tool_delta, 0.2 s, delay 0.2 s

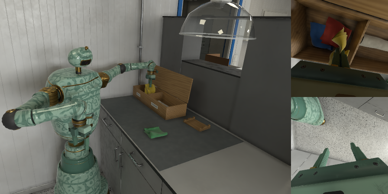R -299 604 892, 0 100 0, 87 1 -49, 68. L 73 586 1925, 0 100 0, 49 0 -87, 3. Base. Camera 1644, 2 34 94, 100 -5 0

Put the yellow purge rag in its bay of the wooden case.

R500500500 L500503524501500500497 B500500500
